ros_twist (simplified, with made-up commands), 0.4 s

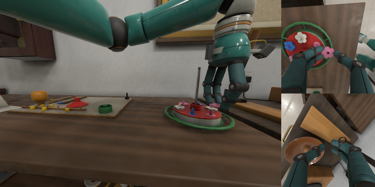R 694 -243 160, 25 31 -92, 37 85 39, 15, tips 0 -17 145, 12 16 147, -12 16 147. L 468 -1 85, -1 1 -100, -94 -33 0, 26, tips 0 23 145, 12 -20 147, -12 -20 147. Base. Head 31 10. Camera 172 48 145, 84 51 -17, 52 -85 0

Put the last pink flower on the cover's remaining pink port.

right_twist: {linear: {x: 0.000, y: 0.000, z: 0.000}, angular: {x: 0.00, y: 0.00, z: 0.00}}
right_gripper: {position: 0.015}
right_thumb: {thumb_x: 0.000, thumb_y: 0.000, thumb_z: 0.000}
right_index: {index_x: 0.000, index_y: 0.000, index_z: 0.000}
right_middle: {middle_x: 0.000, middle_y: 0.000, middle_z: 0.000}
left_twist: {linear: {x: 0.073, y: 0.011, z: -0.021}, angular: {x: 0.01, y: 0.01, z: -0.76}}
left_gripper: {position: 0.011}
left_thumb: {thumb_x: 0.000, thumb_y: 0.000, thumb_z: 0.000}
left_index: {index_x: 0.000, index_y: 0.000, index_z: 0.000}
left_middle: {middle_x: 0.000, middle_y: 0.000, middle_z: 0.000}
cmd_vel: {linear: {x: 0.000, y: 0.000}, angular: {z: 0.000}}
head: {pan: 0.00, tilt: 0.00}
